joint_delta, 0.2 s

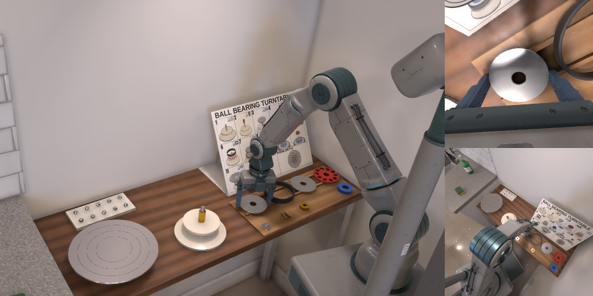R joints -23 41 -3 111 4 28 27, 508 171 33, 1 0 -100, -16 -99 0, 95. Torso joints 536. Base. Camera -618 807 1060, 77 -34 -54, -34 -93 10

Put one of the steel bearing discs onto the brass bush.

R499485499502499513501494
